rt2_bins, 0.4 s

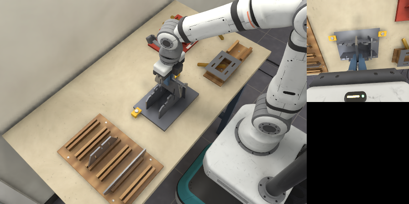R 411 104 139, 0 0 -100, -1 -100 0, 5. Camera 71 586 928, 35 -41 -85, -76 -64 0

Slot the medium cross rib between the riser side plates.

0 128 128 124 128 128 128 255
